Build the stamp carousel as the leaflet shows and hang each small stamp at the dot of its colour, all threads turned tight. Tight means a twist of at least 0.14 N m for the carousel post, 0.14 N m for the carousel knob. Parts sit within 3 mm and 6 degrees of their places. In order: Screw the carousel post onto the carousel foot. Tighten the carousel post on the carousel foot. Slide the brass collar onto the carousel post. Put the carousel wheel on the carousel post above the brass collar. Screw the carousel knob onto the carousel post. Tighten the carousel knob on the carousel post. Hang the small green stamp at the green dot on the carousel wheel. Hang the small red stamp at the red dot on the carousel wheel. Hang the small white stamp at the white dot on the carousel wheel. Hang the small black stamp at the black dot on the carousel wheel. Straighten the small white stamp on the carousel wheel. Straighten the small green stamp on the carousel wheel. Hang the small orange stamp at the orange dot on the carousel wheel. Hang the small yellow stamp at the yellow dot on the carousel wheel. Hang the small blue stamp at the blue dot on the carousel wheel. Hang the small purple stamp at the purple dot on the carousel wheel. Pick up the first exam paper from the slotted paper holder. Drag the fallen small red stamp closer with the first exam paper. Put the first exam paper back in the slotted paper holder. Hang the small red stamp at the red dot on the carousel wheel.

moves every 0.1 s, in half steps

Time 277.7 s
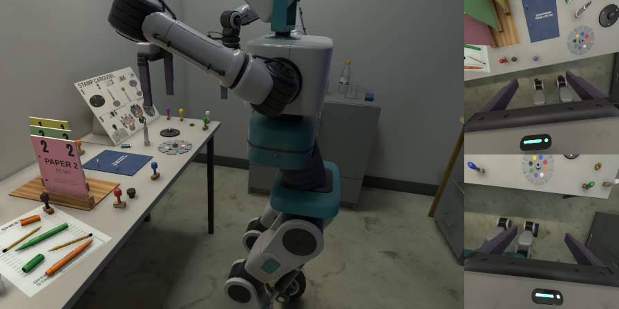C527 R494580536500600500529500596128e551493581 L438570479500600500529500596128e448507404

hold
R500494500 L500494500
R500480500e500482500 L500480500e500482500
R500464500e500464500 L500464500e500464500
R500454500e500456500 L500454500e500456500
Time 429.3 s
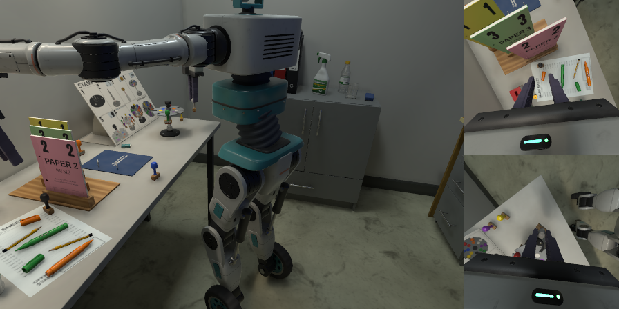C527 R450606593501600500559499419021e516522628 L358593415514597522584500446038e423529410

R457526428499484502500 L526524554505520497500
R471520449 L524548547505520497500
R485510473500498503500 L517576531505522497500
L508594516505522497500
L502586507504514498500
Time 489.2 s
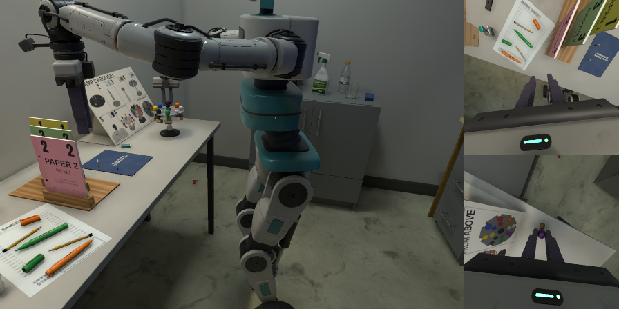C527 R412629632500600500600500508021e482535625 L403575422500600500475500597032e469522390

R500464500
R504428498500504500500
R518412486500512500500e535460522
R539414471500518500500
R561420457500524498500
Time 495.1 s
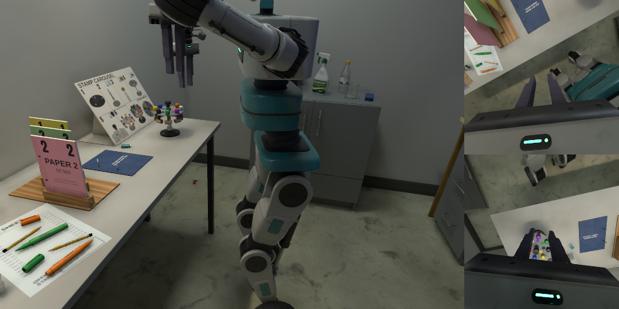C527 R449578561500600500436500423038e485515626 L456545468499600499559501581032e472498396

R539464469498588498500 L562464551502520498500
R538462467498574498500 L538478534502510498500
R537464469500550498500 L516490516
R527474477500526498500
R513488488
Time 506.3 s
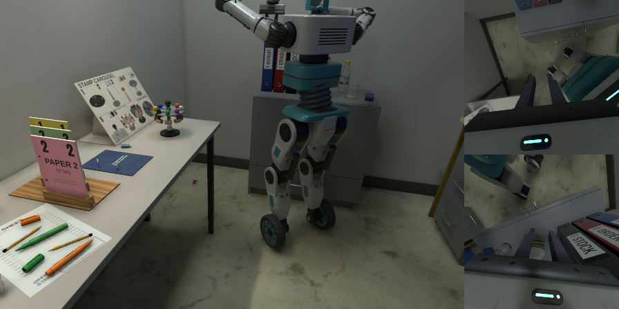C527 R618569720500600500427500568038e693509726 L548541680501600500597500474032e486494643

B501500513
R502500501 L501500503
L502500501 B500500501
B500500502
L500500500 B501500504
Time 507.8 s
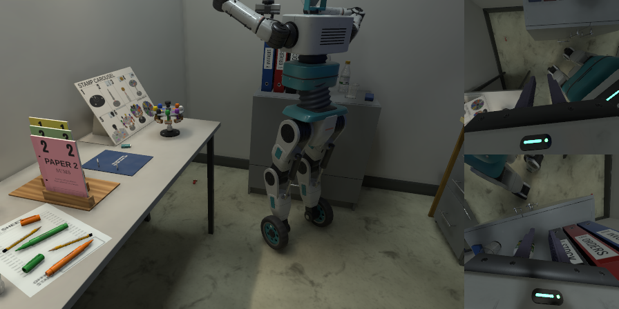C527 R608569722500600500420500561038e681509736 L542540676500600501599500484032e484494632

B502500517
B502500517
B502500517
B502500517
B501500517
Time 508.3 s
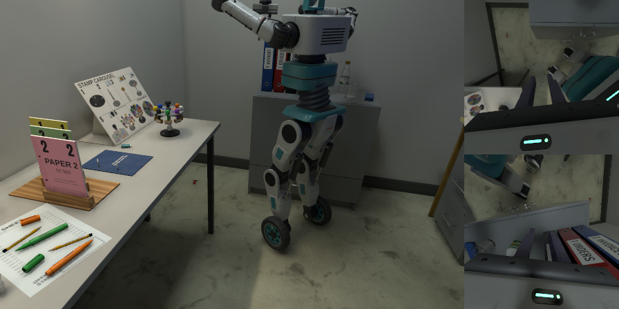C527 R600569723500600500416500555038e673509741 L538541673500600501600500491032e483494625

B501500518
B502500518
B502500517
B502500516
B502500516
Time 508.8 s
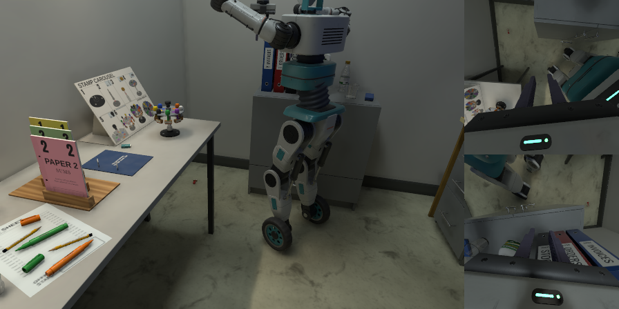C527 R593569723500600500413500549038e665509746 L534541669500600501600500498032e483494618

B502500515
B501500514
B501500513
B501500512
B502500511
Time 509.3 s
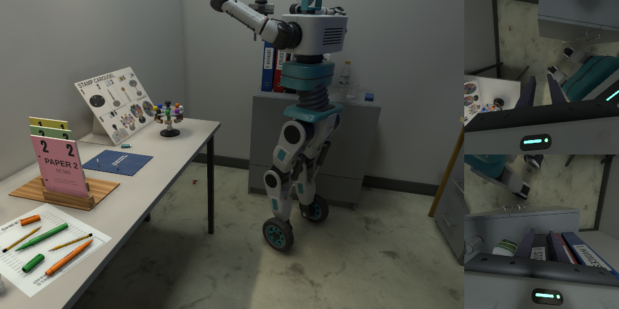C527 R588569723500600500410500544038e658509750 L532540666500600501600500503032e483494612

B501500510
B501500509
B501500508
B501500506
B500500504
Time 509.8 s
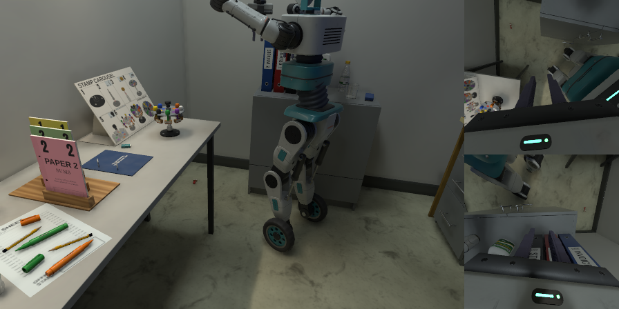C527 R585569723500600500409500542038e653509752 L530540664500600501600500506032e483494609

B500500503
hold
hold
hold
hold
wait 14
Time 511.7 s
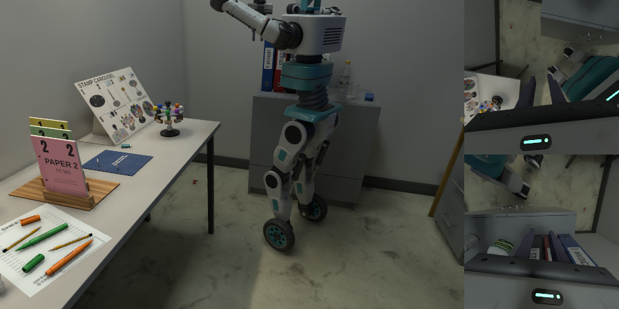C527 R584569723500600500409500541038e653509753 L530541664500600501600500507032e483494608

B501500502
B502500504
B502500504
hold
hold
B500500500
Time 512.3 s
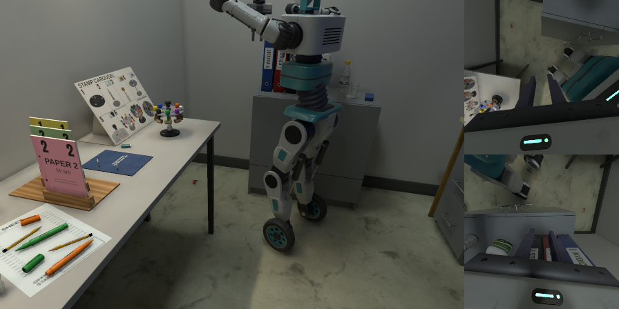C527 R583569723500600500408500540038e651509753 L529541663500600501600500508032e483494607

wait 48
B500500499
R502500501 L502500501
B500500500
hold
L498500499
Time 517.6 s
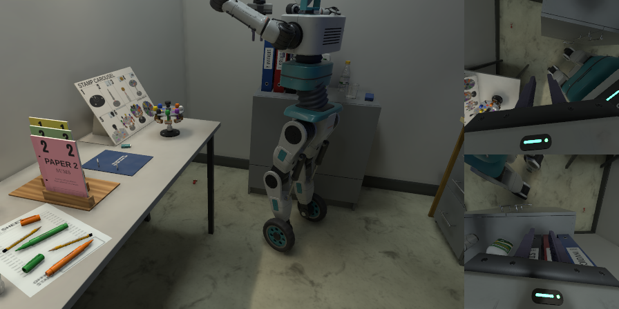C527 R583569723500600500409500540038e652509753 L530541663500600501600500508032e483494608

hold
hold
hold
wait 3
B498500506
B494500520
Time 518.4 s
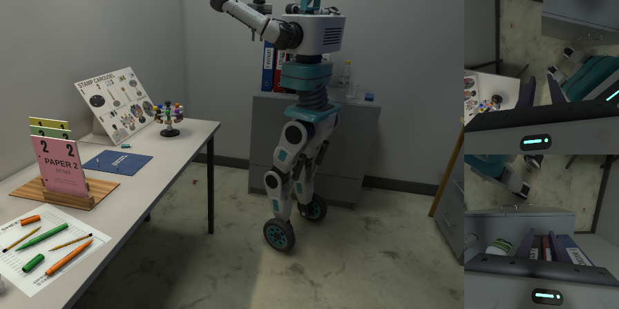C527 R583569723500600500408500540038e651509753 L529541663500600500600500508032e483494607

R498500499 B489500538
R498498496 B486499552
B485499557
R500500500 B486500552
L500500500 B489500539
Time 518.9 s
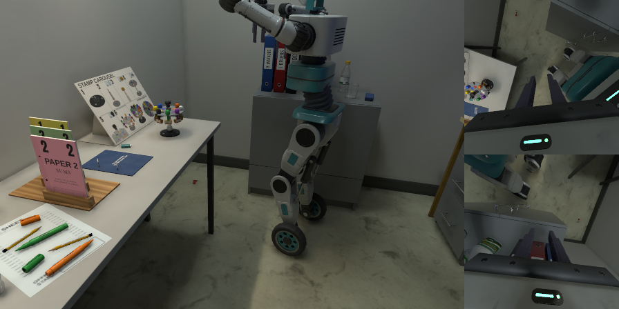C527 R571569713500600500403500523038e633509756 L530541645500600501597500526032e494494582

L500500500 B494500521
B498500503
R501502504 B500500489
R501500502 L500500503 B501500484
hold
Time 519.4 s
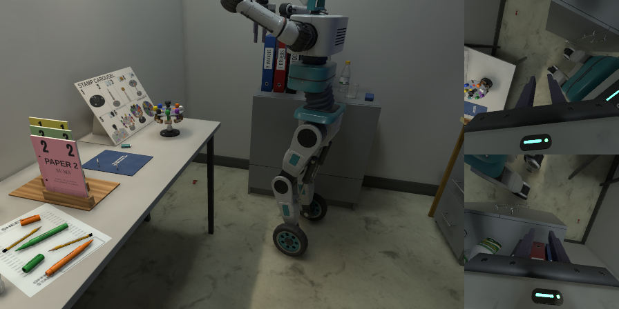C527 R572569713500600500402500522038e633509755 L531540644500600501596500527032e496494579

hold
B502500501
B505500501
B507500502
B508500502
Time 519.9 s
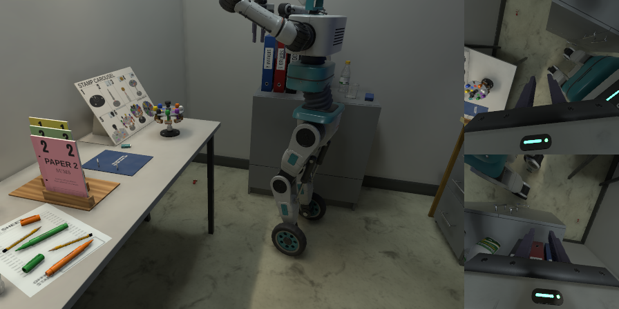C527 R569569714500600500402500522038e631509756 L529540645500600501596500527032e494494581

B509500502
B509500502
B509500503
B509500503
B509500502
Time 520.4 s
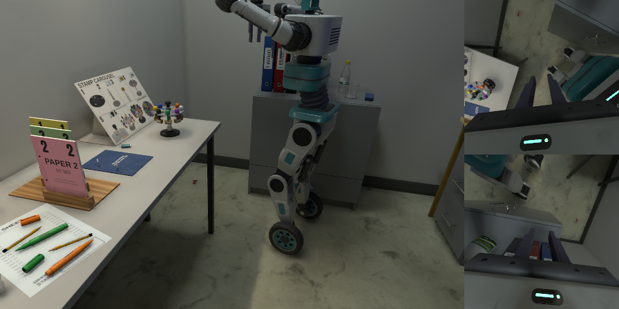C527 R564569716500600500402500521038e626509759 L524540646500600501596500528032e490494582

B508500501
B506500501
hold
B501500501
hold
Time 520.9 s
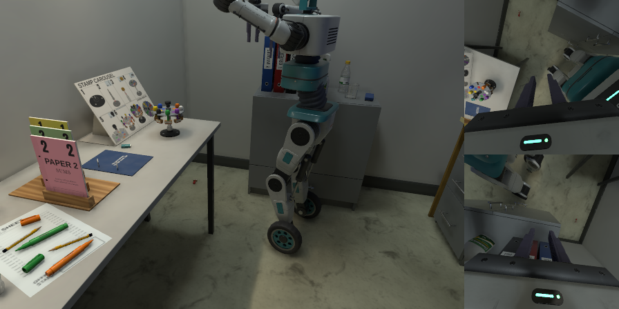C527 R562569717500600500402500520038e623509761 L522540647500600501596500528032e488494583

hold
hold
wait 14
E499500
E486499
E459498
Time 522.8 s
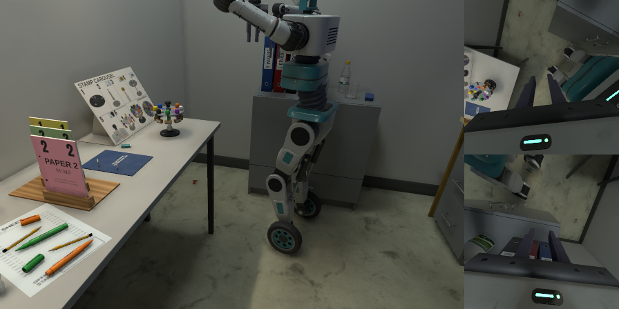C527 R562569717500600500402500520038e623509761 L522540647500600501596500528032e488494583

E425496
E397495
E385494
E393494
E418495
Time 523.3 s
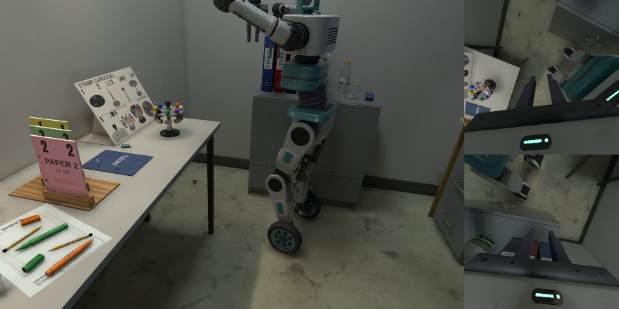C527 R562569717500600500402500520038e623509761 L522540647500600501596500528032e488494583

hold
hold
hold
hold
hold
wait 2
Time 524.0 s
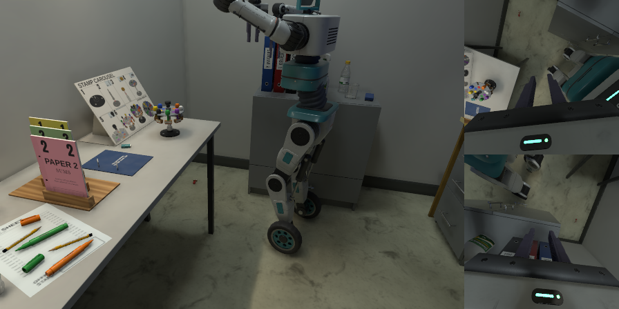C527 R562569717500600500402500520038e623509761 L522540647500600501596500528032e488494583

B500500502
B500500510
B500500524
B500500538
R498500498 L498500498 B500500550
